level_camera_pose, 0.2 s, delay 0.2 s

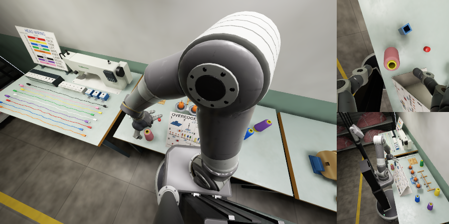R -142 672 275, 3 100 3, 54 -4 84, 94, tips 0 -60 176, 30 125 157, 0 58 178, -30 124 157. Base. Camera 1568, 0 86 51, 100 0 0
R465668319503600503554496584094t500500500i500500500m500500500r500500500 B500500500

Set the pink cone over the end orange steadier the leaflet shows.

R465669319502600503554497584095i500501500
